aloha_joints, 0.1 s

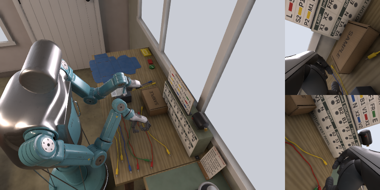R joints 38 -9 -41 104 -30 -111 15, 499 -69 903, 3 -42 -91, 100 3 2, 13, tips 17 27 106, 17 66 108, 6 43 75. L joints 31 6 -13 118 -25 -107 1, 503 282 904, -6 42 -91, -98 -18 -2, 13, tips 17 -27 106, 17 -66 108, 6 -44 74. Torso joints 271. Base. Camera 382 -607 1800, 14 67 -73, 98 -18 3
[0.533, 0.103, -0.232, 2.067, -0.432, -1.868, 0.022, 0.13, 0.017, -0.027, 0.106, 0.017, -0.066, 0.108, 0.006, -0.044, 0.074, 0.671, -0.152, -0.711, 1.823, -0.528, -1.941, 0.266, 0.14, 0.017, 0.027, 0.106, 0.017, 0.066, 0.108, 0.006, 0.043, 0.075, 0.271, 0.000, 0.000, 0.000]

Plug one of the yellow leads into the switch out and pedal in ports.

[0.532, 0.103, -0.232, 2.067, -0.433, -1.868, 0.023, 0.13, 0.017, -0.027, 0.106, 0.018, -0.066, 0.108, 0.006, -0.044, 0.074, 0.670, -0.152, -0.711, 1.824, -0.528, -1.941, 0.266, 0.14, 0.017, 0.027, 0.106, 0.017, 0.067, 0.107, 0.006, 0.043, 0.075, 0.271, 0.031, -0.049, 0.040]
